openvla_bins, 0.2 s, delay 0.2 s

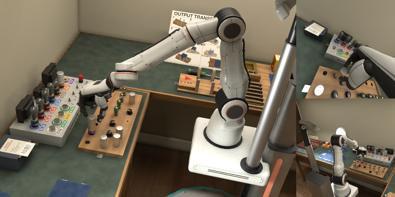R -237 72 1643, -10 80 58, -90 -33 29, 27, tips 22 33 176, 22 100 178, 9 62 105, -14 57 93, -31 56 84. Base. Camera 1152, 9 -81 -58

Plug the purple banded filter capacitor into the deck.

128 128 128 128 128 128 50 128 128 128 128 128 128 128 128 128 128 128 128 128 128 128 128 128 128
